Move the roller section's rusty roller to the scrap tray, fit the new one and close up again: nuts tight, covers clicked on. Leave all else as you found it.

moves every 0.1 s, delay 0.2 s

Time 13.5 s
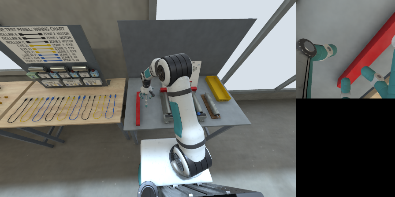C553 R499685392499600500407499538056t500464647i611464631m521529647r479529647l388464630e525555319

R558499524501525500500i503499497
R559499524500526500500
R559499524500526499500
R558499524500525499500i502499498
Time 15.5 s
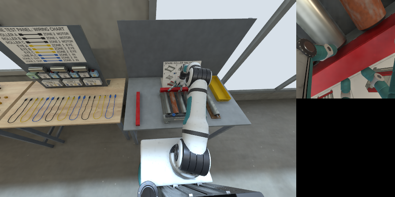C553 R577696426500600500494500600056t500464647i613463629m521529647r479529647l388464629e559583338

Rt500503500m498497500r502497500
Rt500507500m495494500r504494500
Rt500510500m494492500r506492500
Rt500510500m494491500r506491500
Rt500507497i499501501m496494497r504494497l501500501
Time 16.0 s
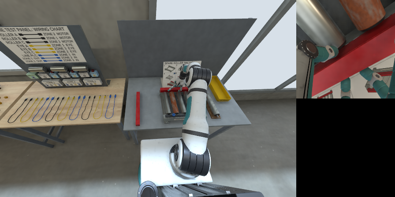C553 R577696426500600500494500600046t500469647i613463629m518525647r481525647l388464629e559583338

Rt500517490i496501503m491487492r509488492l504501504
Rt500527482i494502506m486480485r514481486l506502505
Rt500528482i493502506m485479485r514480486l506502505
Rt500529482i494502504m486478485r514479486l506502505
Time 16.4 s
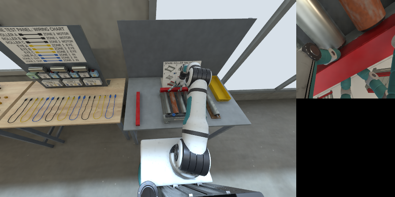C553 R577696426500600500494500600036t500474646i609465633m515521646r485521646l389464631e559583338

Ri495502504l506502505
Ri496501503r513479487l506502504
Ri495502504l506502504
Ri498501501l507502504
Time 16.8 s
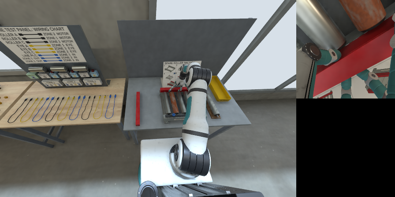C553 R577696426500600500494500600035t500474645i602467638m514521645r486521645l397467637e559583338

R500491500r512478486l507502504
R500479500l507502504
R494467496m488477485l506502503
R481466488
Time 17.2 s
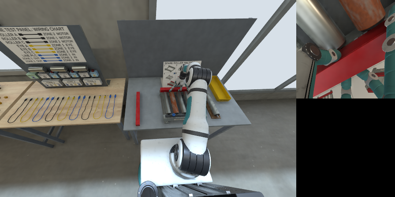C553 R577692426500600500494500600035t500474645i596469643m514521645r486521645l406470643e559581337

R466474481500492500500
R453487475500479500500
R446497471499471500500
R444500470499468500500
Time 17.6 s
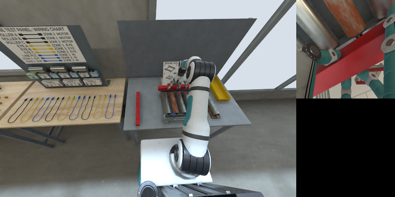C553 R567682421500600501485499599035t500474645i595469643m514521645r486521645l409470644e555571333

R445500470500467500500
R445500470500467500500
R445500470500468501500i504498497r511477486l502501501
R445501471499468501500m489476485
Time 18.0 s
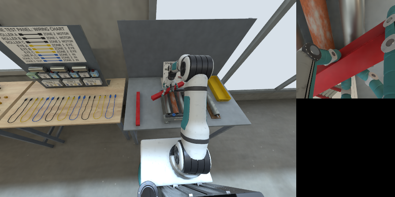C553 R541683407501600501437500577035t500474645i595469643m514521645r486521645l409470644e542558325

R446500471499468500500
R446500470500467500500
R446501470500467501500
R446502470500468501500
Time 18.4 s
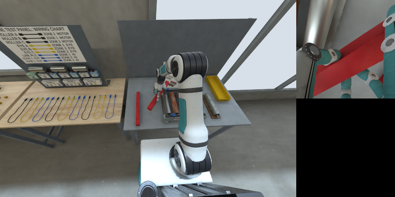C553 R517683394501600500408500539035t500474645i595469643m514521645r486521645l410471645e532553319

R449510473500472500500
R454522476500479500500
R467535482499487501500
R484543490m489476486r510477486
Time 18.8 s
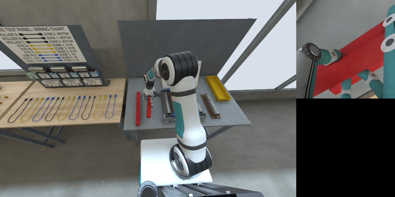C553 R495689383501600501400501499035t500474645i595469643m514521645r486521645l411471645e521553316

R496543496500499501500
R500538498
R501530498
R501522499
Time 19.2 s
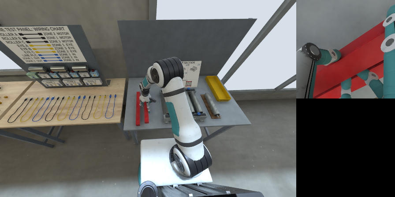C553 R491705380500600500400500494035t500474645i595469643m514521645r486521645l411471645e516561321

R501513500
Rr509476486
hold
hold
